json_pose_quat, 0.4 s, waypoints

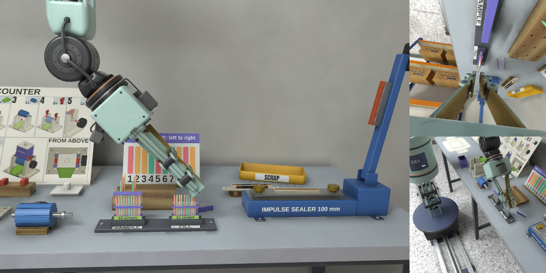R 744 354 97, 68 -1 -73, 1 100 0, 12. Camera 698 -339 332, 10 98 -19, 100 -9 3
{"arm": {"position": [0.744, 0.354, 0.097], "rotation": [0.367, 0.002, 0.930, -0.002], "gripper": 0.012}}

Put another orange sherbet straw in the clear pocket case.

{"arm": {"position": [0.698, 0.408, 0.118], "rotation": [0.366, 0.002, 0.931, -0.002], "gripper": 0.006}}
